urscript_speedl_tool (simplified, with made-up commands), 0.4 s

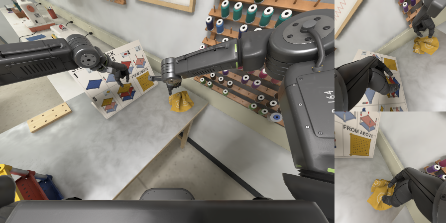R 20 405 446, 0 100 0, 20 0 98, 14, tips 13 20 104, 13 58 105, 5 37 62, -9 34 55, -18 33 50. L -193 341 431, 0 100 0, -42 0 -91, 14, tips 13 -21 105, 13 -58 106, 5 -36 62, -8 -34 56, -18 -33 50. Base. Head 0 52. Camera 563, 0 79 61, 100 0 0

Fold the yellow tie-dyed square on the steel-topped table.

right: speedl(in_tool([0.000, 0.001, 0.001, 0.00, 0.00, 0.00]), a=5)
right: rq_move(209)
right: set_thumb([0.000, 0.000, 0.000])
right: set_index([0.000, 0.000, 0.000])
right: set_middle([0.000, 0.000, 0.000])
right: set_ring([0.000, 0.000, 0.000])
right: set_little([0.000, 0.000, 0.000])
left: speedl(in_tool([0.000, -0.001, 0.000, 0.00, 0.00, 0.00]), a=5)
left: rq_move(211)
left: set_thumb([0.000, 0.000, 0.000])
left: set_index([0.000, 0.000, 0.000])
left: set_middle([0.000, 0.000, 0.000])
left: set_ring([0.000, 0.000, 0.000])
left: set_little([0.000, 0.000, 0.000])
set_base([0.015, 0.006, -0.129])
set_head([0.00, 0.00])
